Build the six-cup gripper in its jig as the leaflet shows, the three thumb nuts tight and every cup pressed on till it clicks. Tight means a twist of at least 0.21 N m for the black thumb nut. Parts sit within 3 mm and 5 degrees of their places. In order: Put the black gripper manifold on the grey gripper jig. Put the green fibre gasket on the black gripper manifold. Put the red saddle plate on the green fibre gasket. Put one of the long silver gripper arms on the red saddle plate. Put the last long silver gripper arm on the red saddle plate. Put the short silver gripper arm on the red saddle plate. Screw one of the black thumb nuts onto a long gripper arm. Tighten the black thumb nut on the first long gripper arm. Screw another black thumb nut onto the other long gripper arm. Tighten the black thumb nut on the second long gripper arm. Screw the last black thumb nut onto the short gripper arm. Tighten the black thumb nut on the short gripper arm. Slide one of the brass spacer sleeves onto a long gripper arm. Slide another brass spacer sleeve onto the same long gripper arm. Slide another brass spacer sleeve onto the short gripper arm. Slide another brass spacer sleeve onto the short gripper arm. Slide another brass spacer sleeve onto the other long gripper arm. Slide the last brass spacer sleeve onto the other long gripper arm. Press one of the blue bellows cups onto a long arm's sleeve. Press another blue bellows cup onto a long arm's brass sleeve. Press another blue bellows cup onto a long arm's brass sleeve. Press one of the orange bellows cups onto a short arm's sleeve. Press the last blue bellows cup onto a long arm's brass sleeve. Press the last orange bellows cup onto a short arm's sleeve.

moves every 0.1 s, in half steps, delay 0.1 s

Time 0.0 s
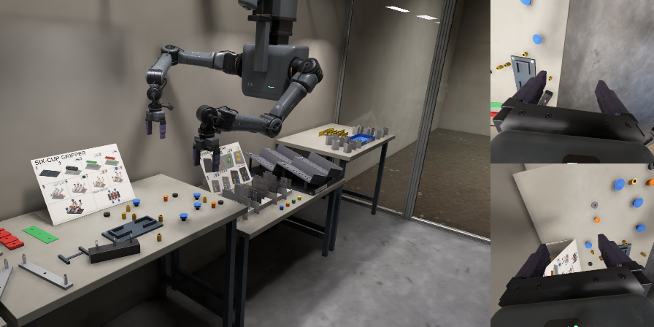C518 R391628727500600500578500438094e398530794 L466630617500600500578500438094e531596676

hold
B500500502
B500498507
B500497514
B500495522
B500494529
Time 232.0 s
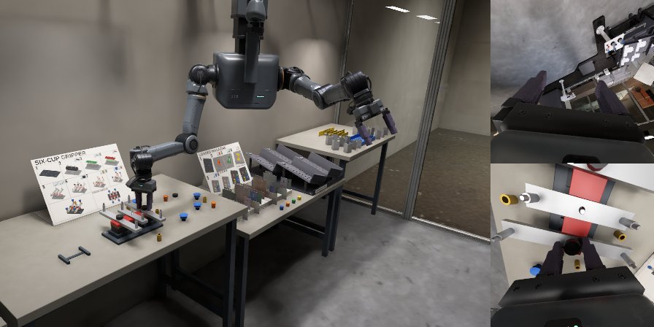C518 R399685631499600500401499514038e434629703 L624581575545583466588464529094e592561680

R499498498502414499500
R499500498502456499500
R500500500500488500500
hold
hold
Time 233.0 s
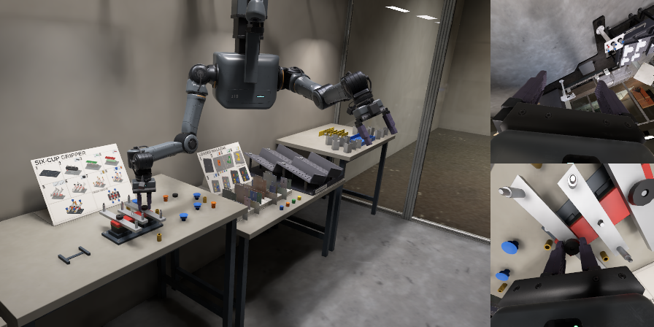C518 R399685631500600500406500465029e434628701 L624581575545583466588464529094e592561680

hold
R500500500500520500500
R500500500500562500500
R500500500500594500500
R500500500498606501500
R500500500498606501500
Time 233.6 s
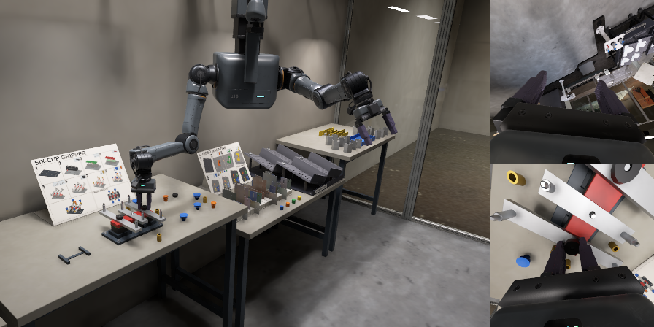C518 R399685631500600500400500506028e435629703 L624581575545583466588464529094e592561680

R500500500500604500500
R500500500500606500500
R500500500498606501500
R500500500498606501500
R500500500500606500500
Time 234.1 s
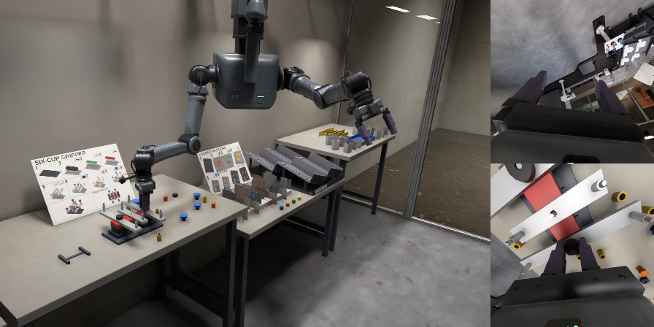C518 R399685631499600500454500589028e437632709 L624581575545583466588464529094e592561680

R500500500499604498500
R498500501497604499500
R498500501498606501500
R500500500500606500500
R500500500500606500500
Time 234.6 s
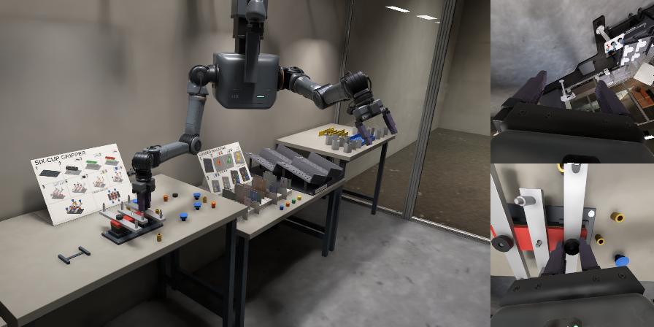C518 R399685631499600500551500586028e437632713 L624581575545583466588464529094e593561680

R500500500498606501500
R498500501498606501500
R500500500498604501500
R500500500500604500500
R500500500500606500500
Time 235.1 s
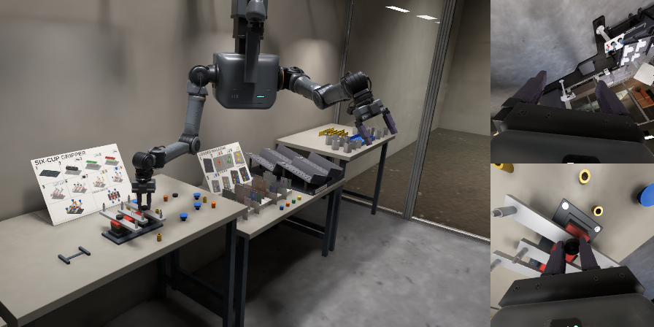C518 R399685631499600500600501501028e435633714 L624581575545583466588464529094e592561680

R500500500500606500500
R500500500498606501500e487494487
R500500500498604501500
R500500500500604500500
R500500500499606498500
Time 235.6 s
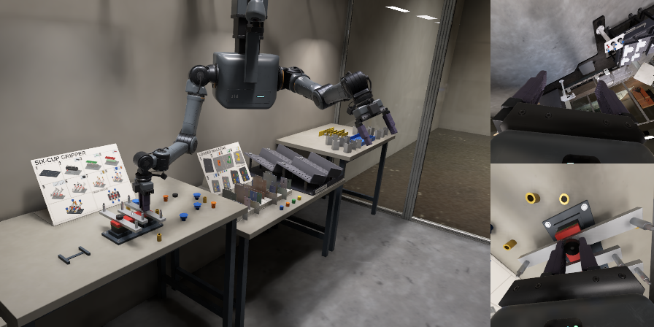C518 R399685631499600500544500410028e432631710 L624581575545583466588464529094e592561680

R500500500499606498500
R500500500500606500500
R500500500498606501500
R500500500498606501500e499498489
R500502500497604499500e504500500
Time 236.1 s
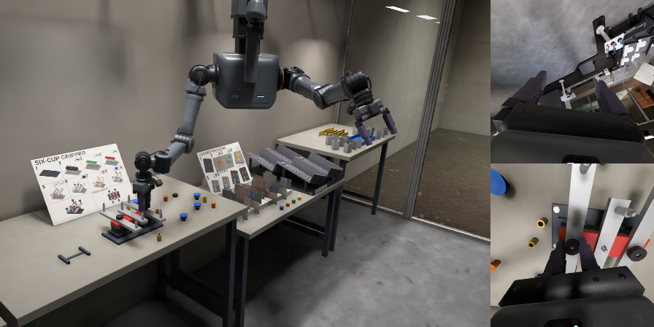C518 R399685631499600500455500411028e429629705 L624581575545583466588464529094e592561680

R500502500498606501500e504502503
R500502500498606501500e502502504
R500502500498606501500e503500501
R500502500498606501500e504500503
R500500500500586500500e504502503
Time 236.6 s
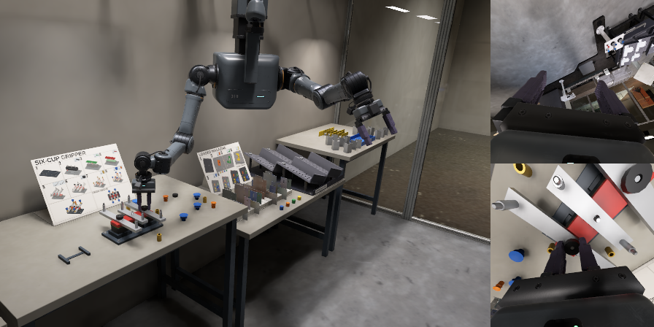C518 R399685631499600500400499502028e430629705 L624581575545583466588464529094e592561680

R500500500500542500500
R500500500500512500500
hold
hold
R500500500500522500500
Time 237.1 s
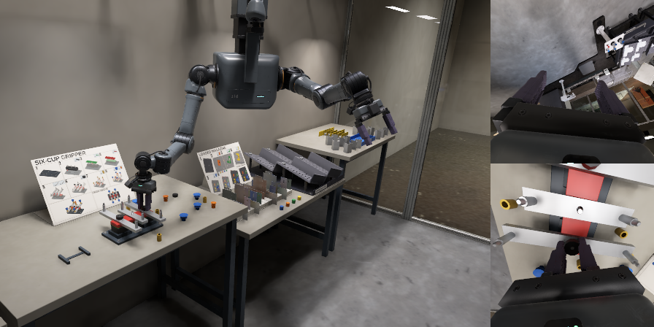C518 R399685631499600500405499530027e430629705 L624581575545583466588464529094e592561680

R500500500500540500500e499500498
R500500500500530500500
hold
hold
R500500500500502500513
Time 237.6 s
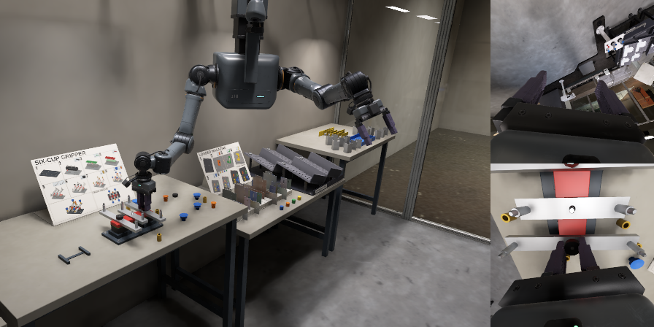C518 R399685631499600500412499548027e430629705 L624581575545583466588464529094e592561680

hold
hold
hold
hold
hold
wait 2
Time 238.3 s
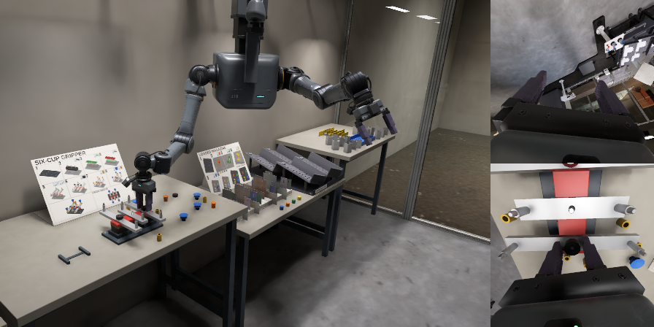C518 R399685631499600500413499548040e430629705 L624581575545583466588464529094e592561680

R499468498e472500516
R498434496
R487418484
R483414466
R479416454499500498500
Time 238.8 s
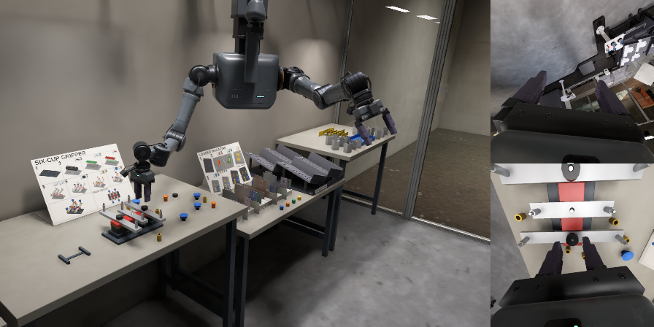C518 R397669627499600500413499548040e416625705 L624582575545583466588464529094e592561680

R477424453e483478462
R480438461e508490467
R487452469e516494474
R493474481e510496484
R497492495e504500494
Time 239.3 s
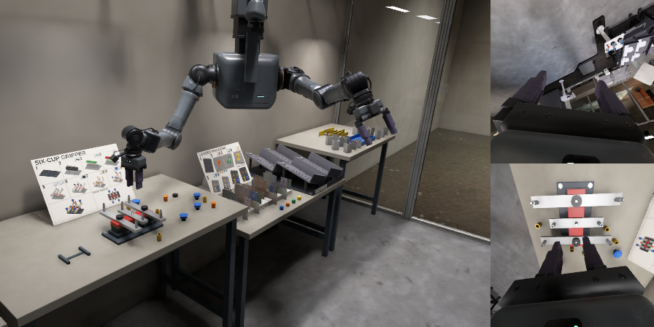C518 R393654618500600500412500548040e415622698 L624581575545583466588464529094e592561680

hold
hold
R499498498 L500498500
R500492500e500492500 L500492500e500492500
R500480500e500480500 L500480500e500480500
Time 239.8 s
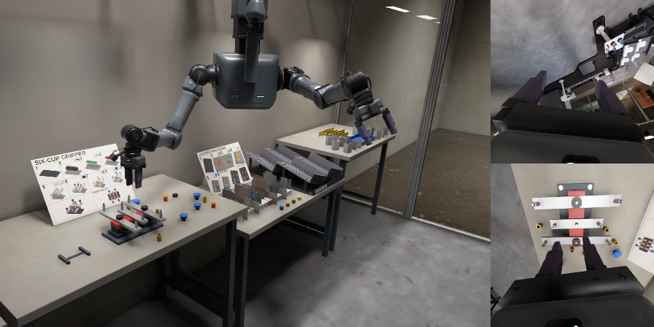C518 R392654617500600500413500548040e415622697 L624581575545583466588464529094e593561680

R500468500e502466499 L500466500e500466500
R500456500e499458498 L500456500e500458500
R500448500e495456498 L500448500e499452498
R500450500e496458497 L500450500e499452498
R500456500e499458498 L499456498e499456498
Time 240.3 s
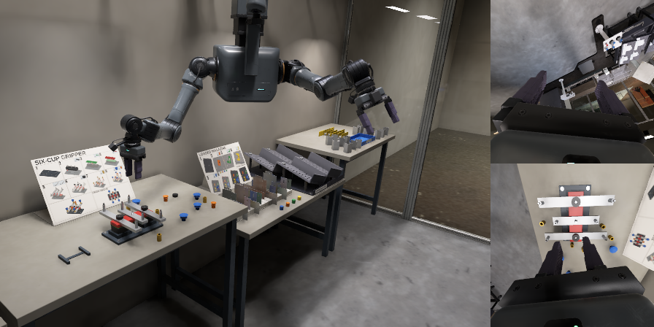C518 R392642617499600500413500548040e415613697 L624570575545583466588464529094e592551680

R500460500e502458499 L500460500e500460500
R500458500e502458499 L500458500e500458500
R500460500e502458499 L500460500e500458500
R500460500e500458500 L500460500e500458500
R500458500e499458498 L500458500e500458500
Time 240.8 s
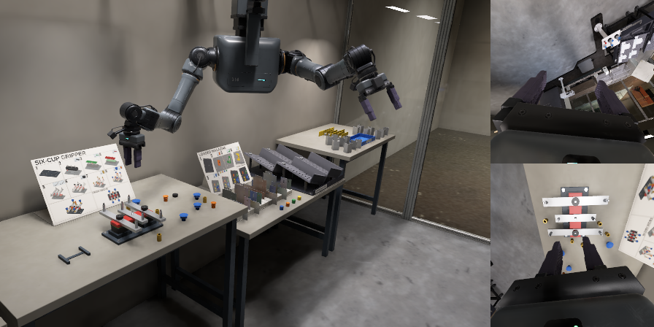C518 R392630617500600500413500548040e415601697 L624558575545583466588464529094e592539680

R500458500e499458498 L500458500e500458500
R500460500e502460499 L500460500e500460500
R500468500e504462500 L500468500e500466500
R500480500e506470499 L500480500e501476502
hold
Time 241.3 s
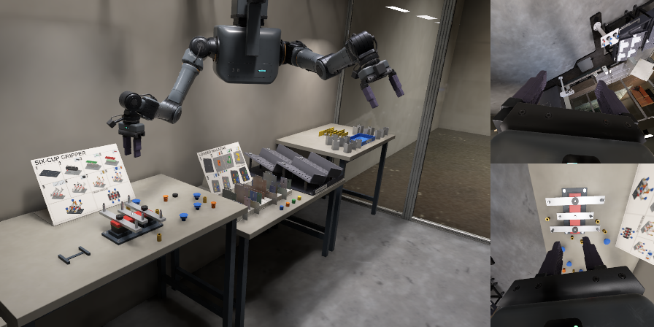C518 R392620617500600500413500548040e415588697 L624547575545583466588464529094e592527680

hold
hold
hold
hold
B500500503
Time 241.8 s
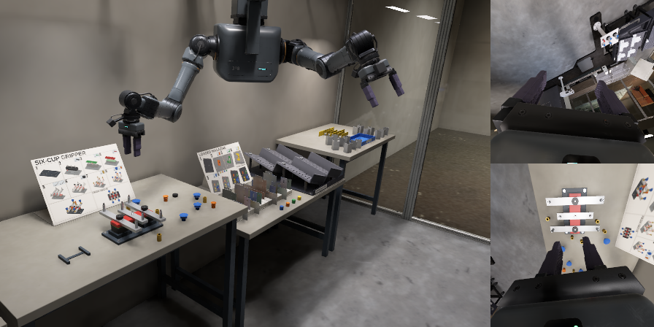C518 R392620617500600500413500548040e416588697 L624548575545583466588464529094e593527680

B500500514
B500500531
B500500543
B501501544
B501501534
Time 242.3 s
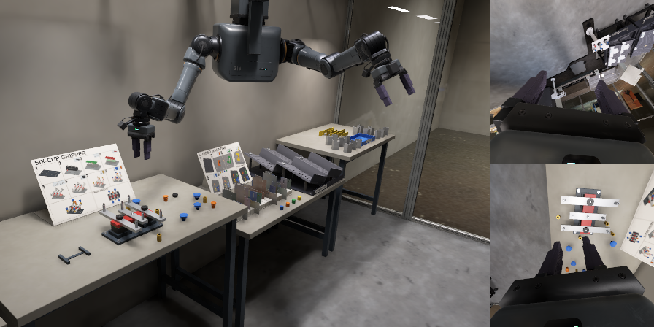C518 R410620605500600500407500538040e423588688 L645547591549583472584464539094e601527691

B500500516
hold
hold
hold
hold
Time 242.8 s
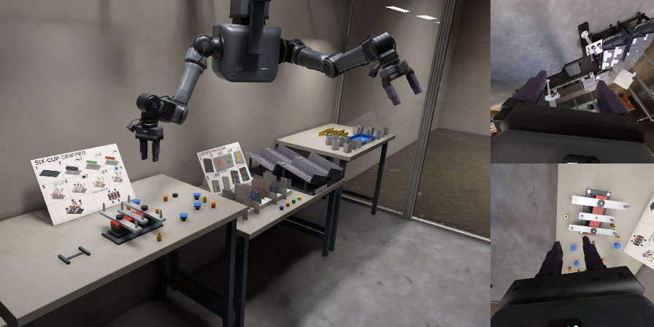C518 R413620603500600500406500535040e425588685 L649548594549583473583464542094e603527694

hold
hold
R499498498500498500500
R499494494497492504500
R498490487496486509500
R500484482496478513500
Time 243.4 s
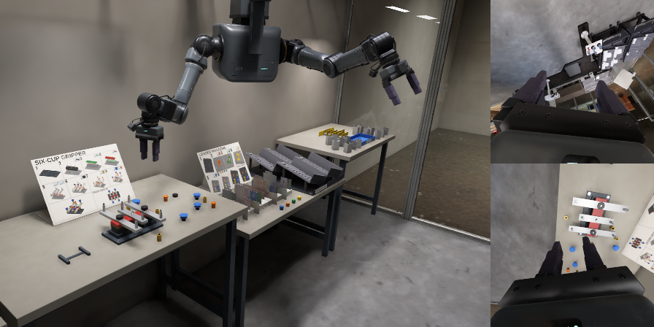C518 R413619601497600498405497530040e425588685 L649547595550583473583464542094e603527694

R499476476494468519500
R500470469492458524500e480488492
R505468464492452529500e475484490
R508462458494444532500e474482488
R514458457495436538500e474482488
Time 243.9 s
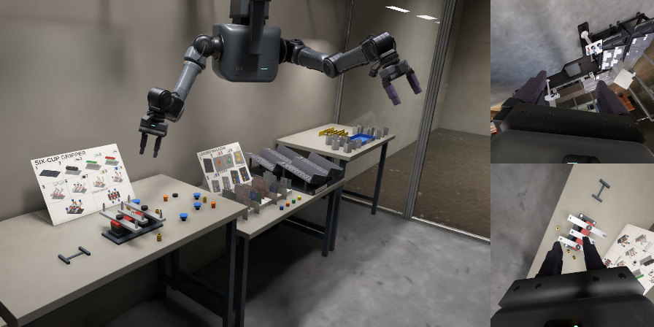C518 R414610592476596486404474489040e419584683 L649547595550583473583464542094e603527694

R521456456496430542500e471480492
R530458456498426546500e469478491
R539462458501420551500e467476492
R547468463506414557500e465474493
R556476470511412562500e463472494
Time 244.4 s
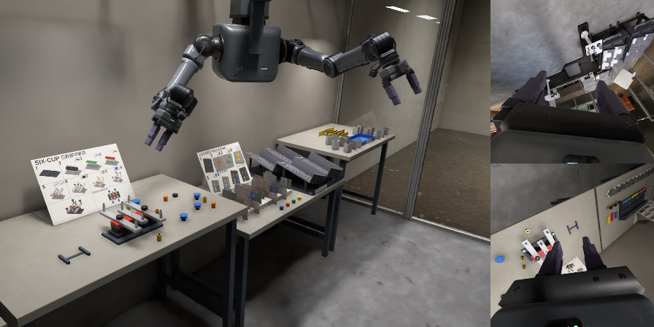C518 R422600582455581461448441437040e412579680 L649547595550583473583464542094e603527694

R565488479514410564500e462470495
R570502492518408567500e461468497
R572518506521406570500e458466501
R572536522523406573500e459462503
R567556540528406573500
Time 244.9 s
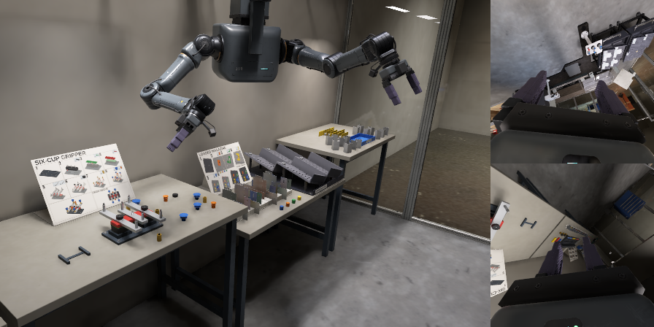C518 R441601580457559432553455428040e401569679 L649547595550583473583464542094e603527694

R558572558530408574500
R546586578532410573500e457456508
R528596596536410572500
R513606616538412568500
R494606631538416564500e461452515
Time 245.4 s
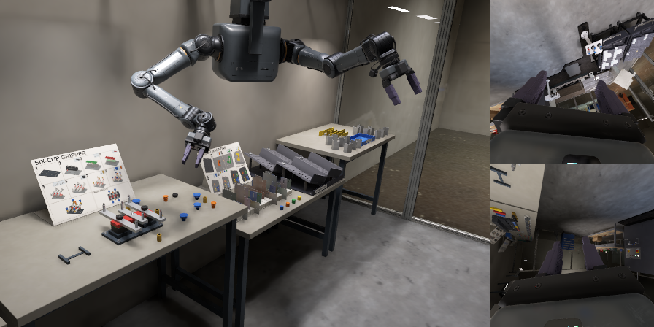C518 R453626604485562423594533509040e387555681 L649547595549583473583464542094e603527694

R478602645540418558500e462448514
R463594655541422551500e464450518
R450584664540428545500e466448517
R441570668542432539500e470450520
R438552667541436533500e472452521
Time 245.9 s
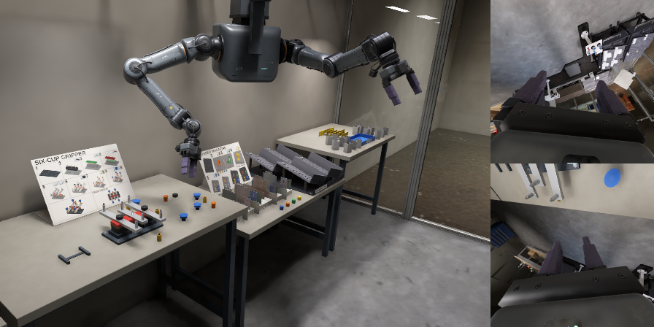C518 R442650647499584446538550578040e378541685 L649547595549583473583464542094e603527694

R435540666540442527500e476454519
R437526656539450521500e479456520
R443512645537456515500e482458518
R449502635532462511500
R455496621530468507500
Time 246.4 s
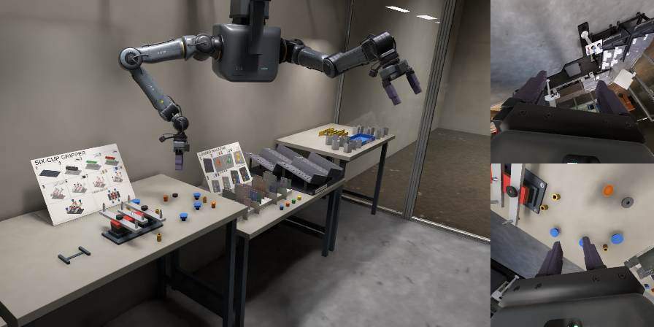C518 R427656686500597476491524597040e373532690 L649547595549583473583464542094e603527694

R463492605527472505500
R470488589521478503500
R478488572519484502500
R485490550513488500500
R491494531507492501500
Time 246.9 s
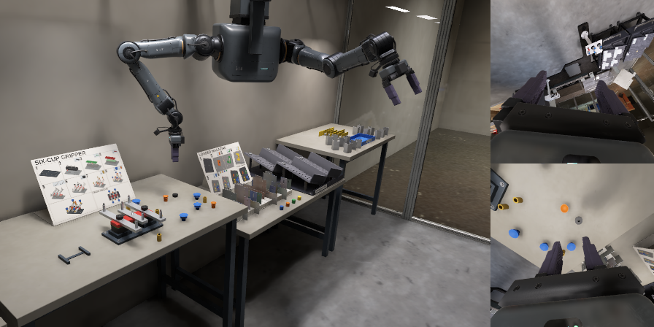C518 R418654711500600498469502595040e370524694 L649547595549583473583464542094e603527694

R496498515
R499500503502500499500
hold
hold
hold
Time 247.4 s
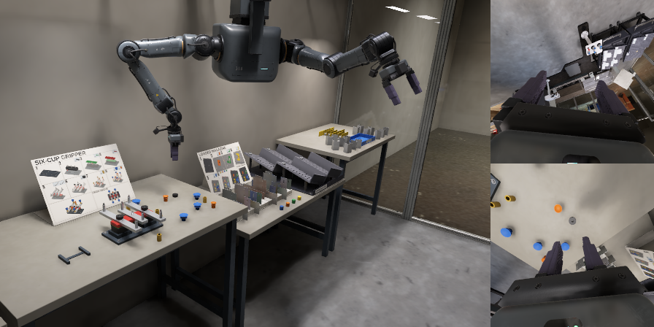C518 R417653714500600500467500594040e370523694 L649547595550583473583464542094e603527694

R500502500 L500504500
R500512500e500514500 L500514500e500514500
R500526500e500528500 L500526500e500528500
R501538502e500540500 L500538500e500538500
R500548500e502548499 L500548500e500544500
R500552500e501552497 L500552500e501548502
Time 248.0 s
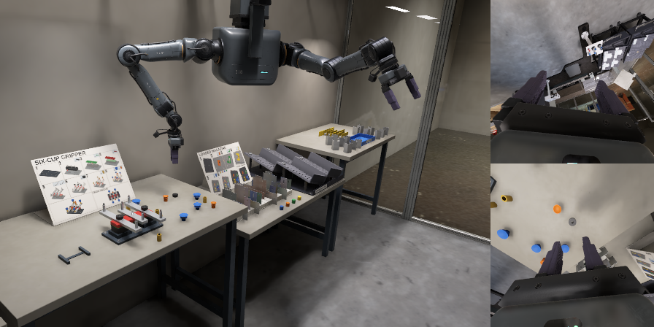C518 R417659714500600500467500594040e370529694 L649553594550583473583464542094e603532694

R500548500e502548499 L500548500e501546502
R500542500e500542500 L500540500e500542500
R500540500e500540500 L500538500e500540500
R500538500e500538500 L500538500e500538500
R500538500e500538500 L500538500e500538500
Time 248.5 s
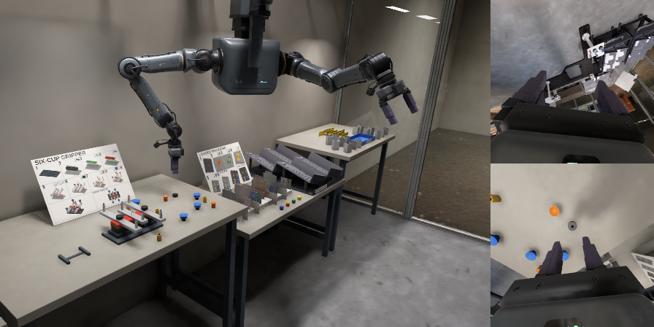C518 R417673714500600500467500594040e370544694 L649567595550583473583464542094e603547694

R500536500e500538500 L500536500e500538500
R500536500e500536500 L500536500e500538500
R500536500e500536500 L500536500e500536500
R500536500e500536500 L500536500e500536500
R500532500e498532501 L500532500e500534500
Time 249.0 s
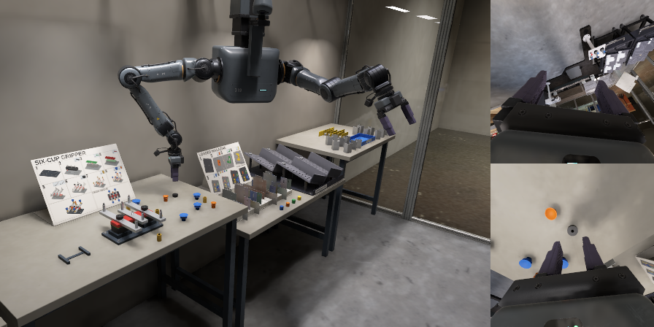C518 R417683714500600500467500594040e370554694 L649578595550583473583464542094e603557694

R500522500e497522504 L500522500e499526498
hold
hold
hold
R500502500
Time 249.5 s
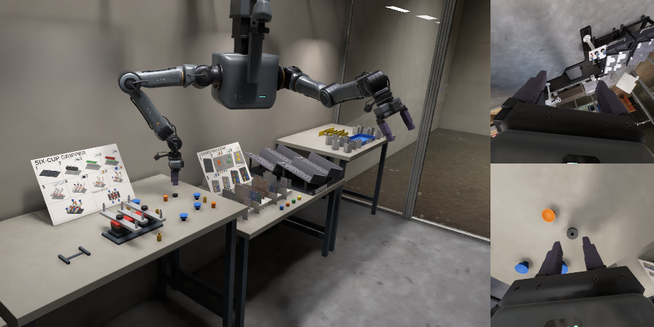C518 R417687714500600500467500594040e370557694 L649581595550583473583464542094e603560694

hold
R500502500500498500503
R500504500500488500500
R500506500500476500500
R501512497500468500500
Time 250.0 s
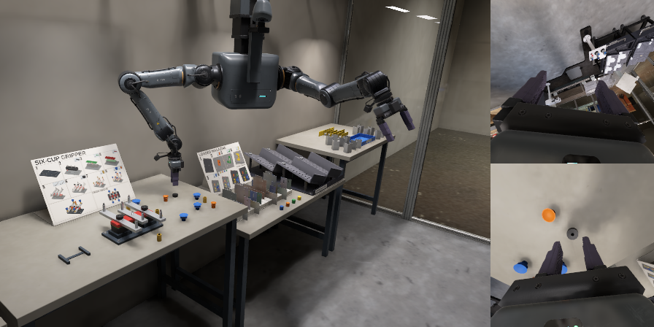C518 R417687714500600500463500593040e370557694 L649581595550583473583464542094e603560694

R501522497500466500500
R502538499500474500500
R500546500500484500500
R500532500
R500510500498498501500
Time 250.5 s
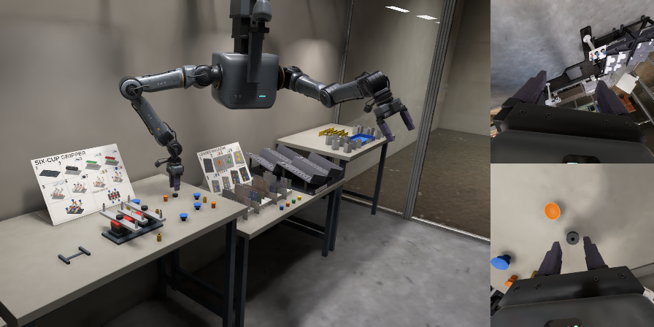C518 R417695714500600500441500581043e372565692 L649581595550583473583464542094e603561694

hold
R501500502500500500500
R500502500
R503512501
R504524503
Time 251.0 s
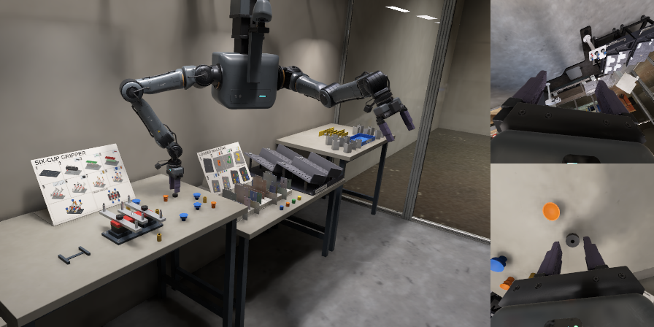C518 R417697714500600500440500580043e372566692 L649581595550583473583464542094e603561694

R504530503
R501530502502500499500
R500524500
R500514500
R500506500
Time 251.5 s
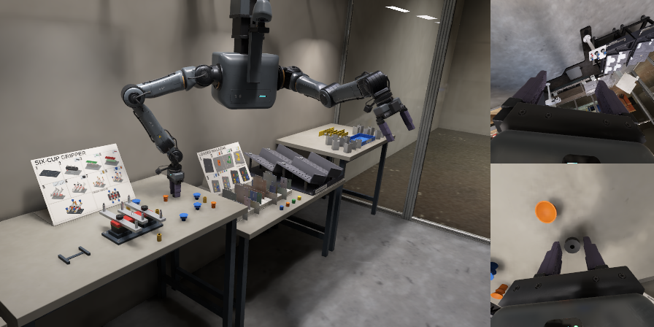C518 R418704714500600500440500580043e374573691 L649581595550583473583464542094e603561694

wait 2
R500500500500500500460
R500500500500500500460
R500500500500500500460
hold
R500500500500500500468
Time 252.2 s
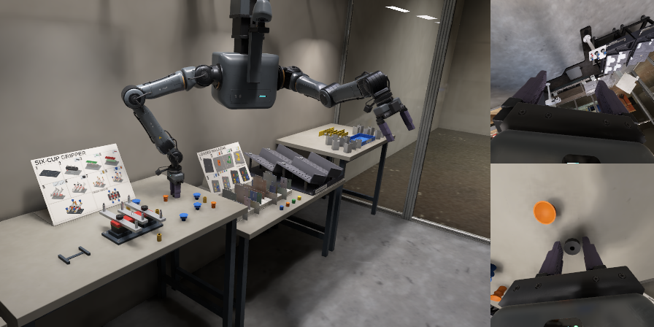C518 R418705715500600500440500580032e374573691 L649581595550583473583464542094e603561694

hold
hold
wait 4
R496472487500496500500
R492444470500490500500
R481442445500478500500
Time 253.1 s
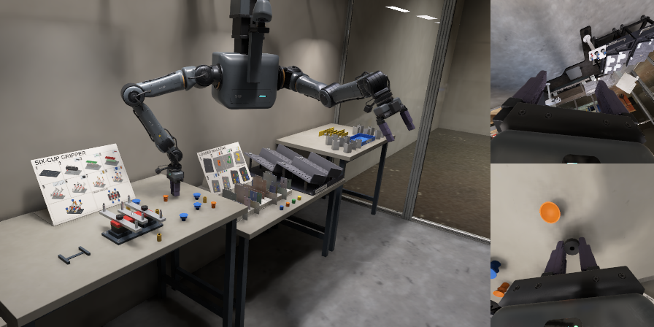C518 R417698711500600500438500578027e372567692 L649581595550583473583464542094e603561694

R475458423500468500500
R474470412500466500500
R473476411500466500500
R472478409500466500500
R472478409501464502500
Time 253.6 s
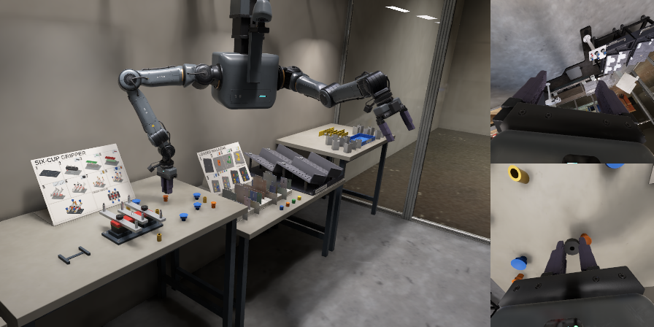C518 R411690691500600500418500557027e370555693 L649581595550583473583464542094e603561694

R473478411501464502500
R473480411500466500500
R472480409500466500500
R472478409500464500500
R473478411500464500500
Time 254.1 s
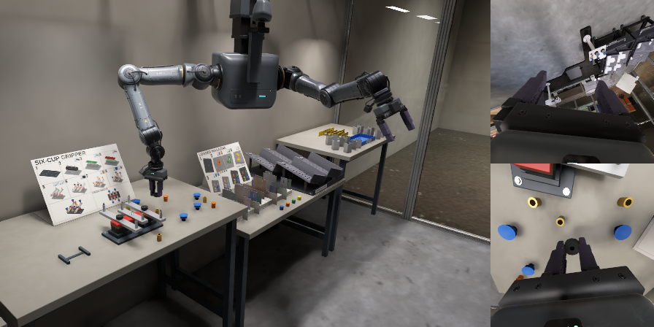C518 R403684665500600500403500526027e370552692 L649581595550583473583464542094e603561694

R473480411500466500500
R473480411499466503500
R473478411499464503500
R473478411500464500500
R473480411500466500500
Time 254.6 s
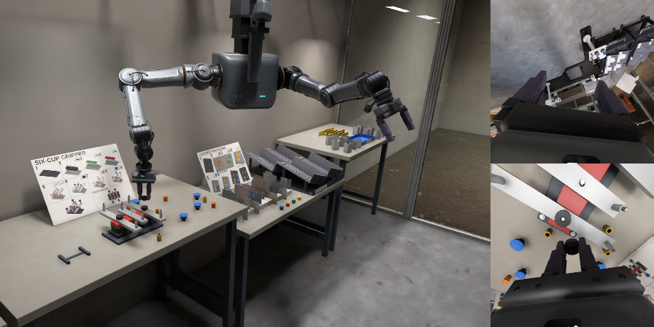C518 R396678640499600500400499492027e372556688 L649581595550583473583464542094e603561694

R472486413500466500500
R475494419500468500500
R483516439501476502500e530530461
R489534465499486503500e525528470
R496526484498494501500e513518487
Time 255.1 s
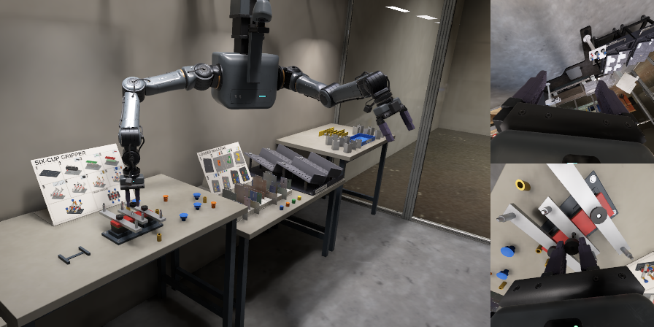C518 R390678620500600501406500465027e379564679 L649581594550583473583464542094e603561694

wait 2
R500500500
hold
R500502500
R498504501
hold
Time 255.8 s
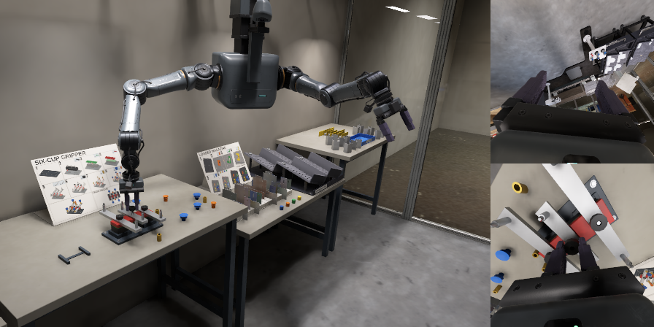C518 R389681619499600500407499464027e381567677 L649581595550583473583464542094e603561694

hold
hold
R500502500
R498502501499498498500
R498504501
R498508501
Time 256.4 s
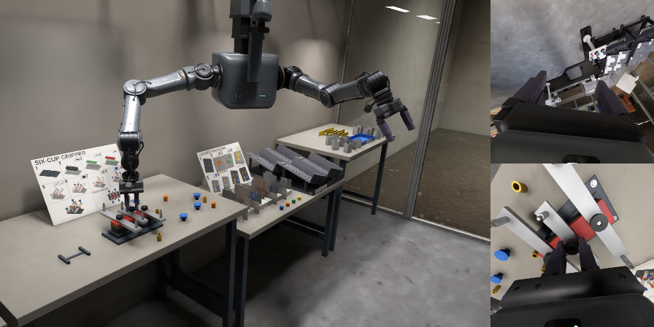C518 R389682619500600500407500463027e381567677 L649581595550583473583464542094e603561694

R500512500
R500500500
hold
hold
hold
hold
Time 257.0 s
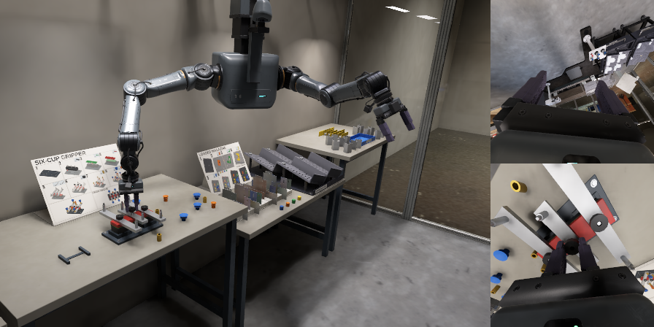C518 R389682619500600500407500463027e381567677 L649581595550583473583464542094e603561694

hold
R502494499500502500500
R503488501503502501500
hold
hold
R500500500
